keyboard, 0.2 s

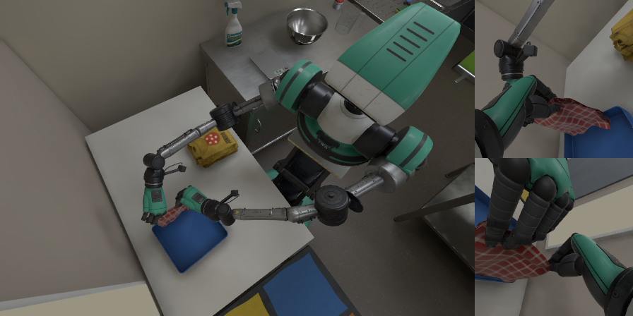R -259 880 171, -35 87 -36, 41 -20 -89, 0, tips 8 40 125, 18 49 125, 3 53 128, -13 47 121, -27 49 109. L -161 896 246, -54 84 3, 63 43 -65, 0, tips 14 -41 125, 19 -54 127, 3 -51 127, -13 -48 122, -28 -49 109. Base. Camera 1916, 5 90 43, 100 -5 0

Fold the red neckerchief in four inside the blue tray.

R> a1 f10 w1 L> a1 f12 w1
